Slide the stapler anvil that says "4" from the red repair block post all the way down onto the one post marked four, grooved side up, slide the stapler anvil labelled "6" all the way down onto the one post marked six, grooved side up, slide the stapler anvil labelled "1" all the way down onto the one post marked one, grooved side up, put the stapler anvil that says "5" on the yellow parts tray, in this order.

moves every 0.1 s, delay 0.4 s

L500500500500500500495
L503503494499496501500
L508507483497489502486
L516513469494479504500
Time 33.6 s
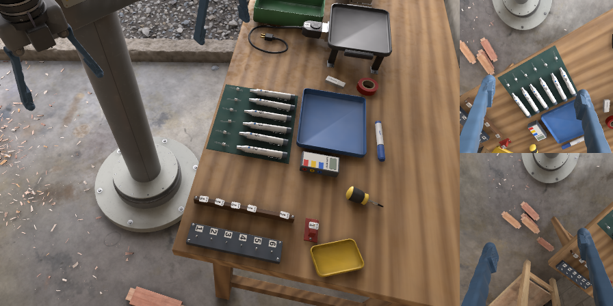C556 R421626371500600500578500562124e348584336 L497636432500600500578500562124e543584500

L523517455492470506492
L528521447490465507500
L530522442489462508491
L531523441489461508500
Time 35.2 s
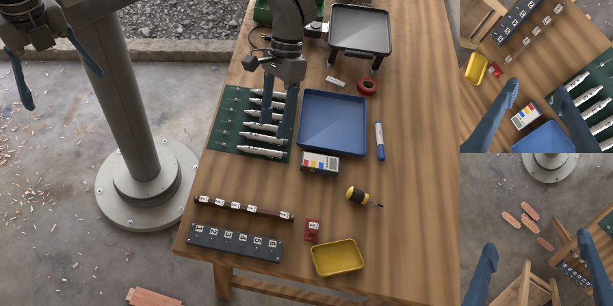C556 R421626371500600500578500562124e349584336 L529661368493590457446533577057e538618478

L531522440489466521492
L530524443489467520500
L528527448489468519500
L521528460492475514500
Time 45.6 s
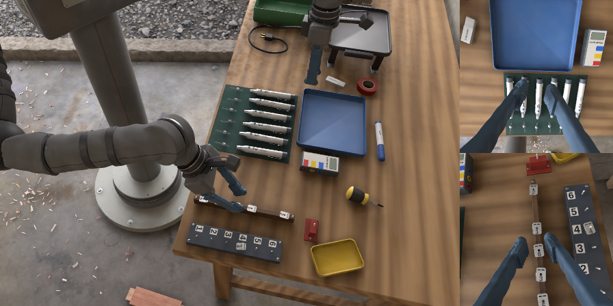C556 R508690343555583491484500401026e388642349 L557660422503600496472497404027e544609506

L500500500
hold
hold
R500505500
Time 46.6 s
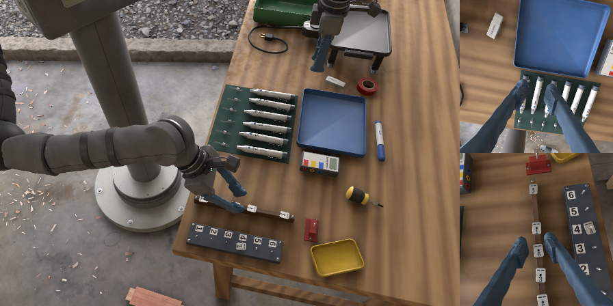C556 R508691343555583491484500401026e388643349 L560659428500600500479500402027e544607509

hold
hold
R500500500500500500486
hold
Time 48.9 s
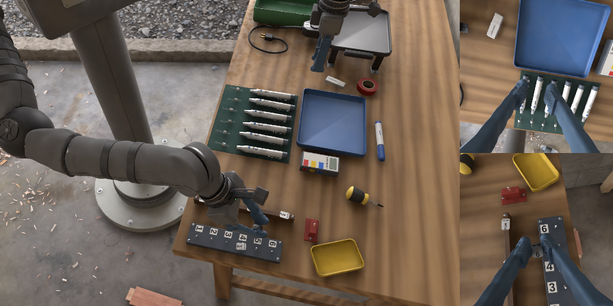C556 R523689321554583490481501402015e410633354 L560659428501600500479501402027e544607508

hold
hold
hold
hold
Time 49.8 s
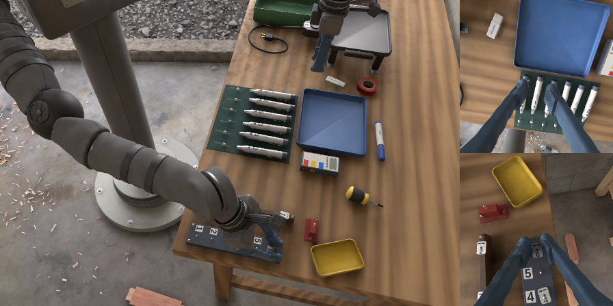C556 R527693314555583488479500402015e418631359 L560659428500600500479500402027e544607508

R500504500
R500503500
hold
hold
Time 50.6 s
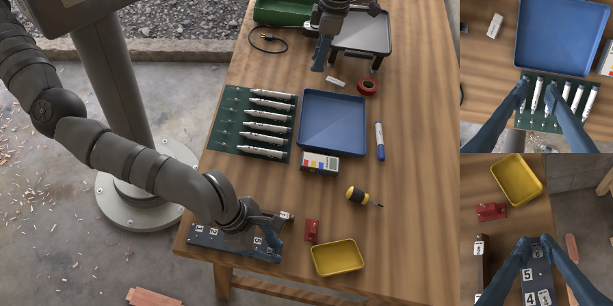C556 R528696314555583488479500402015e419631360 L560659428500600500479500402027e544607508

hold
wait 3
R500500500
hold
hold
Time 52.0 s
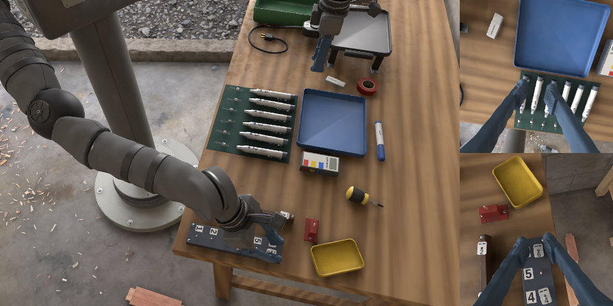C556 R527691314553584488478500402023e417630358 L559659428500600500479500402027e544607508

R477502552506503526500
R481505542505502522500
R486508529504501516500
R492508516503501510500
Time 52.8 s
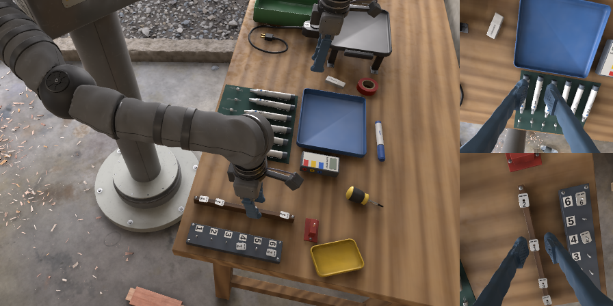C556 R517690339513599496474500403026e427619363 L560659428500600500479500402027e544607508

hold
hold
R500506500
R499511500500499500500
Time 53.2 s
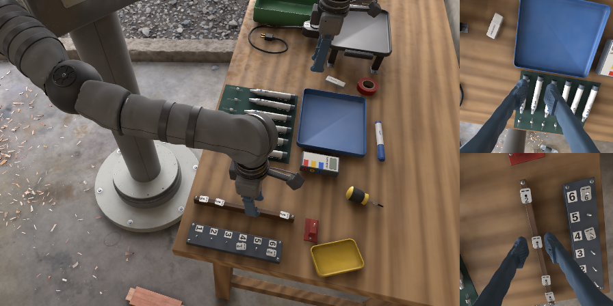C556 R516691340510599497473500404026e429619365 L560659428500600500479500402027e544607508

R499515501
R500514500
R500510500
R500507500
hold
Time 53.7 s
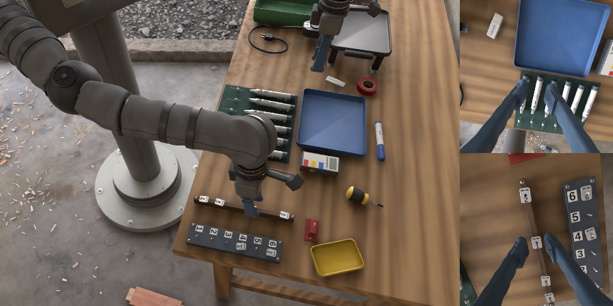C556 R516693340510599497474500403026e429620366 L560659428500600500479500402027e544607509

hold
hold
R500500500500500500486
hold
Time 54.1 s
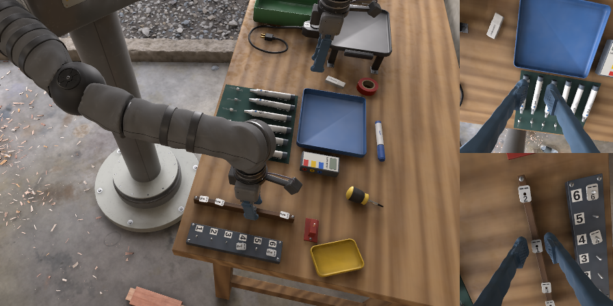C556 R516696340510599497474500403026e430621367 L560659428501600500479500402027e544607508

hold
hold
hold
hold
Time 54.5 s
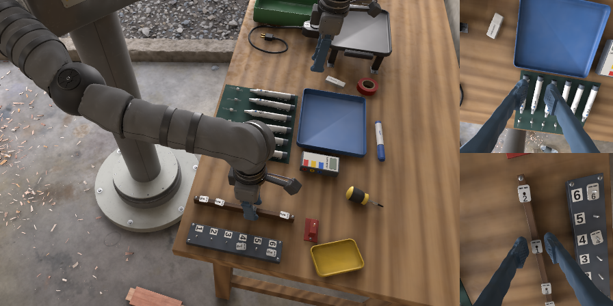C556 R516697340510599497474500403019e430621367 L560659428500600500479500402027e544607508

R501500500500500500495
hold
hold
R500500500
hold
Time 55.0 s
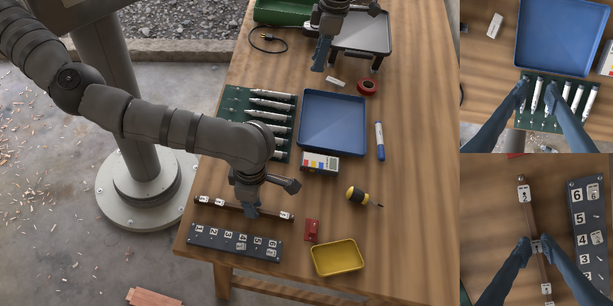C556 R516697340510599497474500403015e430621367 L560659428500600500479500402027e544607508

hold
R499491499e496500495
R496482498e491497489
R484478491e477498475
R469482483500499500500e463500465
R455489476501498500500e451504459
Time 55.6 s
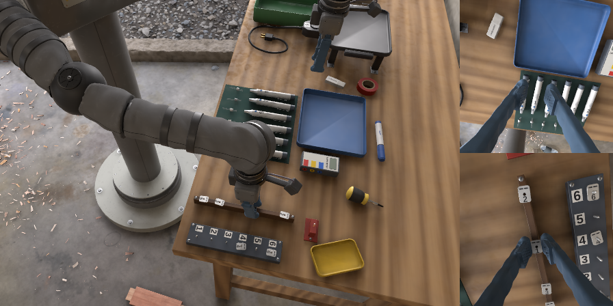C556 R516697340510599497474500403015e430621367 L560659428500600500479500402027e544607508

R447495472501498500500
R444499471501497501500
R444501471
R451504475501498501500
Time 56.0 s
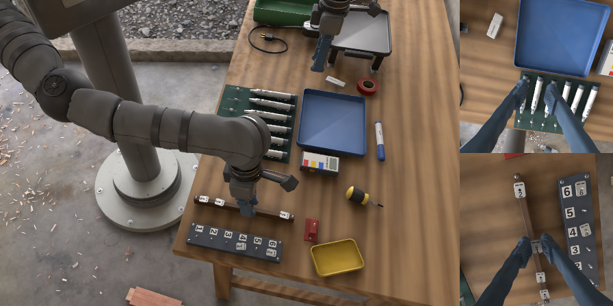C556 R510690337510599496475499403015e419621356 L560659428500600500479500402027e544607509

R461508480
R476514487501499500500
R488516493
R496512498
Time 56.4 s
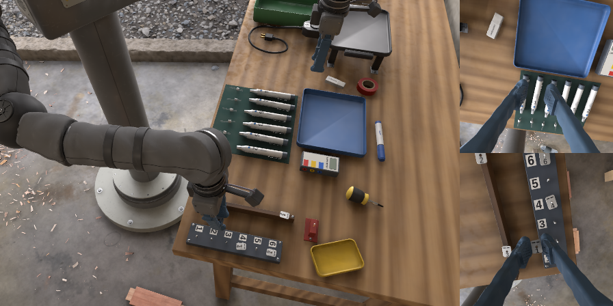C556 R494689329511599497477499403015e405623347 L560659428500600500479500402027e544607509

hold
R500502500
hold
hold
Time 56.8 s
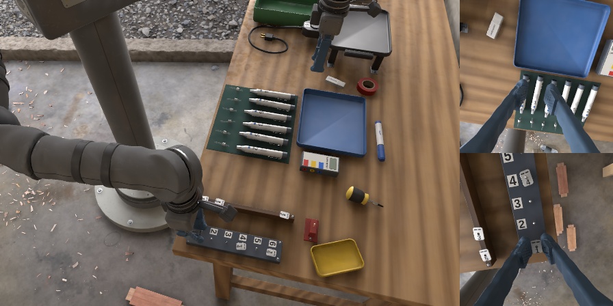C556 R483694323510599498479500402015e395625344 L560659428500600500479500402027e544607509

R501501500
R501502500
R501503500
R500504500
R500504500
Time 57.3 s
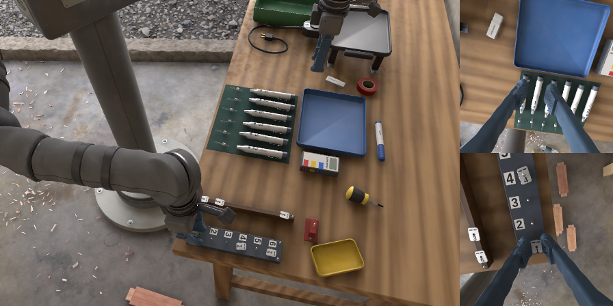C556 R483695323510599498479500402015e395625344 L560659428500600500479500402027e544607508

R500504500
R500503500
hold
hold
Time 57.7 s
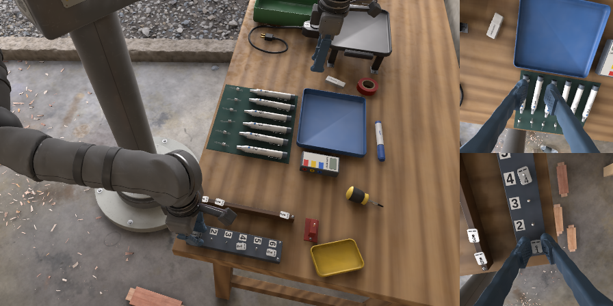C556 R483696323510599498479500402015e395626344 L560659428500600500479500402027e544607508

hold
R500501500
R500502500500500500510
R500502500500500500508
hold
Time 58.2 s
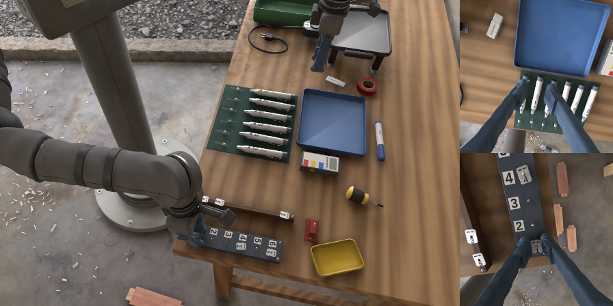C556 R483697323510599498479500402015e395626344 L560659428500600500479500402027e544607508

hold
hold
L500500500
hold
hold
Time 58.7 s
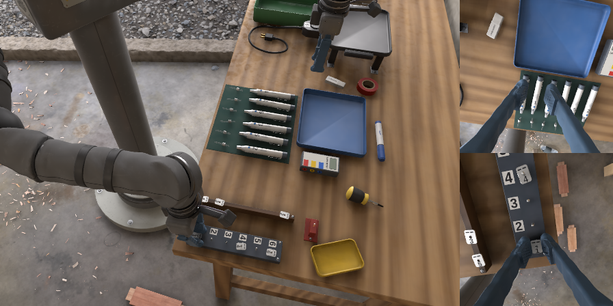C556 R483697323510599498479500402021e395627344 L559659428500600500479500402027e544607509

hold
R500490499 L492503491
R499479499 L483506481
R494468498 L471511466
R486466496500500501500 L464513457
R470466491500500502500e474484487 L458516451500499500500
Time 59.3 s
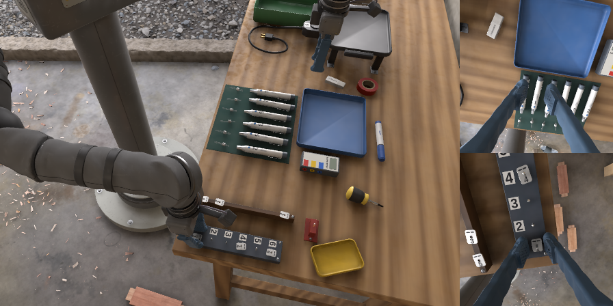C556 R483697323510599498479500402023e395626344 L559659428500600500479500402027e544607508

R456467485501500503500 L456516450
R444469482501500503500 L456517449
R440470480501500503500 L456516449
R438472480501499504500 L456516449499499500500
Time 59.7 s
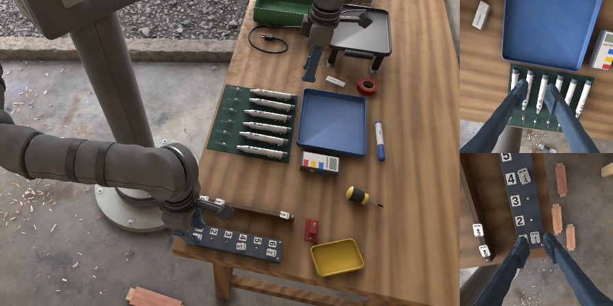C556 R480687322510599497478500402023e391621341 L550663417500600500479501402027e543610497

R438472480 L456516449e482507450
R437473480501500504500 L456516449
R437473480502500504500 L456516449
R438473480502500504500 L456515449499499501500e473503450
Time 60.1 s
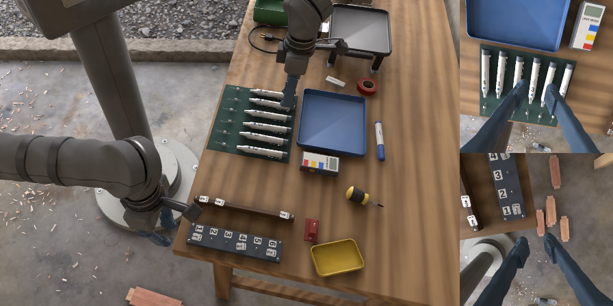C556 R462677316507600498478499402023e374614336 L535668400500600501480501402027e539614479

R441474481501500504500 L456516450e470502450
R450478484501500503500 L456516449499499500500
R461483488 L456516449
R477490492501500502500 L456516449
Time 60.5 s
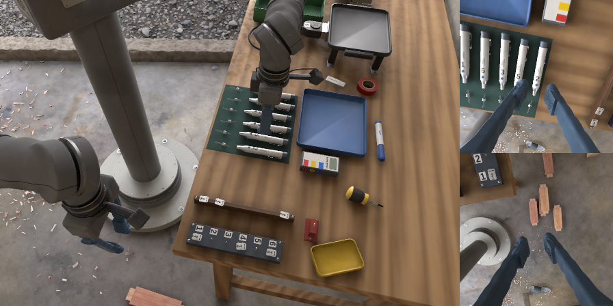C556 R441667310503600499479499402023e357607334 L520674382500600501481501402027e531616462

L457517450499499500500e454499453
R497499499 L459519453e451500456
L464521457
L473523469
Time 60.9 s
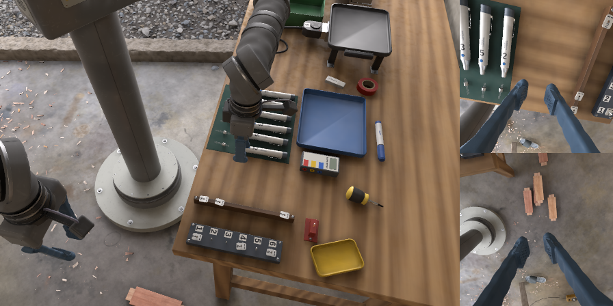C556 R426661305501600499479500402023e348604335 L507678367500600501482501402027e522617449

L484522481
L494516492
hold
hold
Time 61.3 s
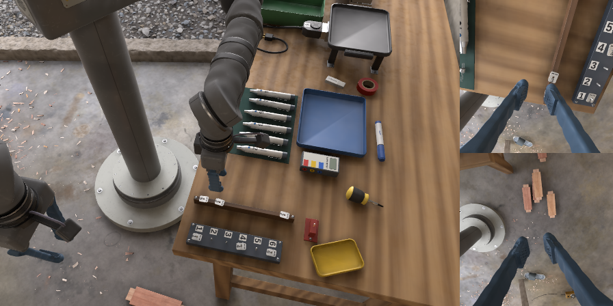C556 R423659304500600500479500402023e346602335 L491686350499600501483501401027e501617431

hold
hold
L501506500
L501511499
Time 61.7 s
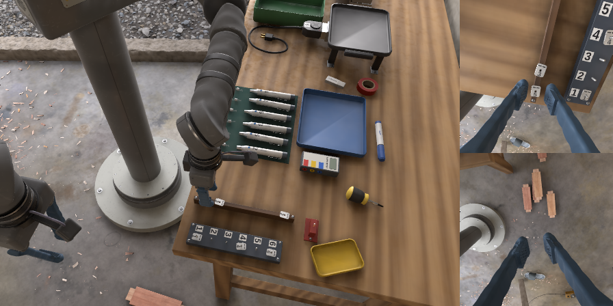C556 R423659304500600500479500402023e346602335 L489691347500600500483500401027e498619429

L501515499
L500514499
L500510500
L500507500
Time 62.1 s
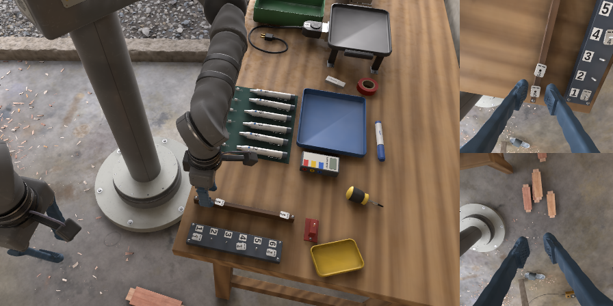C556 R423659304500600500479500402023e346602335 L489691347500600500483500401027e498620429

hold
hold
hold
L500500500500500499485
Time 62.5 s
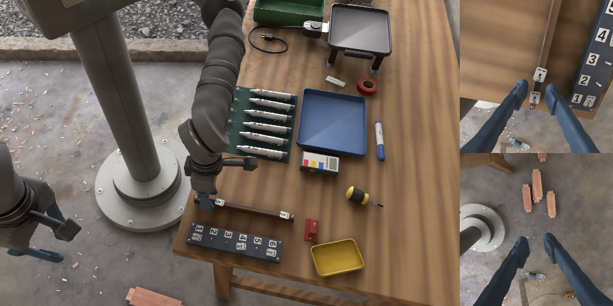C556 R423659304500600500479500402023e346602335 L489696346500600500483500401027e496622429

hold
hold
hold
hold
hold
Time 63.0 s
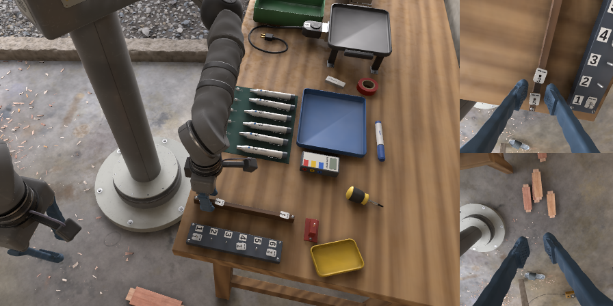C556 R423659304500600500479500402023e346602335 L489696346500600500483500401027e496622429

hold
L500500500500500500496
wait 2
L500489500
L503479499499501499500
L514472494495505494500
L529474487491511489500
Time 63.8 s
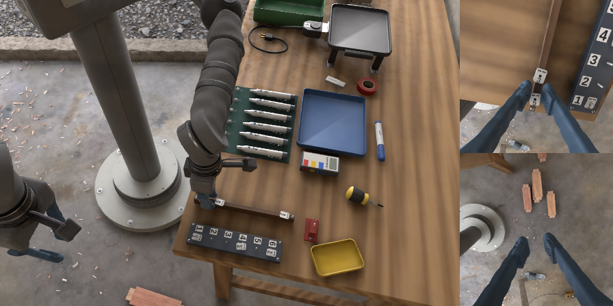C556 R423659304500600500479500402023e346602335 L489696346501600500483500401015e496622429

L545480480488516484500e521485510
L556488474485520481500e522490512
L562493471483521478500e524491515
L563496470482523477500e526497519
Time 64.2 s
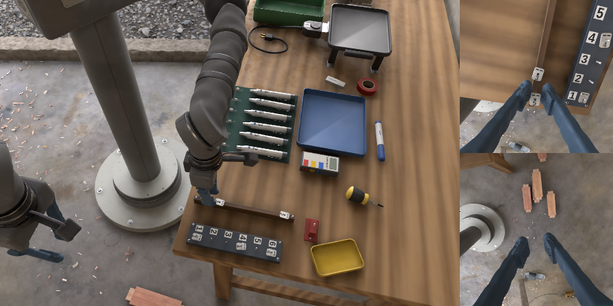C556 R423659304500600500479500402023e346602335 L493689345506600495478496403015e500618430

L563496470481523476500e527498521
L563496470481524476500e525505523
L562496470480524476500e523512524
L562496470480524476500
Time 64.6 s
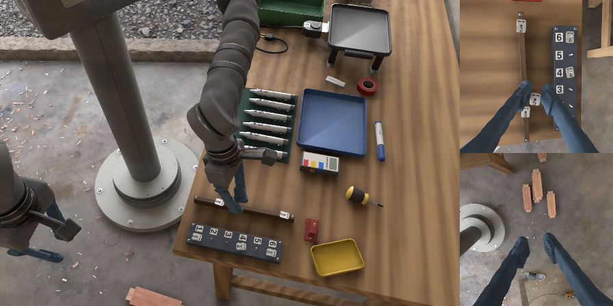C556 R423659304500600500479500402023e346602335 L512686335525593474454488412015e507615434

L562497470481523477500
L561498471481522477500
L556503473482521478500
L547510478483520480500
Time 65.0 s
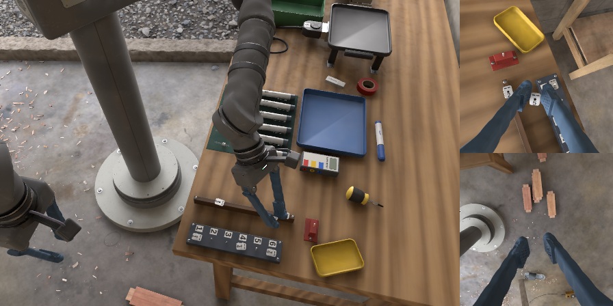C556 R423659304500600500479500402023e346602335 L533684325538576447428487431015e515617441

L531518486488514486500
L516522493493508492500
L506518498
hold
